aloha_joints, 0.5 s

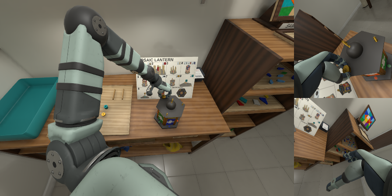R joints 169 53 58 123 79 -21 -25, 404 -251 422, 1 0 -100, 100 0 1, 81, tips 13 -10 103, 18 89 104, 3 90 105, -11 90 102. L joints 137 22 3 109 -16 -11 -63, 508 178 168, 1 0 -100, -61 79 0, 18, tips 11 -24 104, 19 -55 105, 5 -55 105, -8 -36 47. Torso joints 738. Base. Head 33 53. Camera 117 42 683, 50 33 -80, 55 -84 0
[2.395, 0.376, 0.060, 1.896, -0.278, -0.191, -1.092, 0.23, 0.011, -0.024, 0.104, 0.019, -0.055, 0.105, 0.005, -0.055, 0.105, -0.008, -0.036, 0.047, 2.953, 0.924, 1.008, 2.151, 1.380, -0.370, -0.430, 1.00, 0.013, -0.010, 0.103, 0.018, 0.089, 0.104, 0.003, 0.090, 0.105, -0.011, 0.090, 0.102, 0.738, 0.000, 0.000, 0.000, 0.578, 0.920]

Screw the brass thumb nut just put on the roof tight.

[2.131, 0.304, 0.079, 1.362, -0.631, -1.036, -1.655, 0.04, 0.013, -0.038, 0.099, 0.018, -0.046, 0.103, 0.005, -0.048, 0.102, -0.008, -0.035, 0.047, 2.957, 0.926, 1.010, 2.155, 1.382, -0.372, -0.428, 1.00, 0.013, -0.010, 0.103, 0.018, 0.089, 0.104, 0.003, 0.090, 0.105, -0.011, 0.090, 0.102, 0.738, 0.000, 0.000, 0.000, 0.577, 0.919]
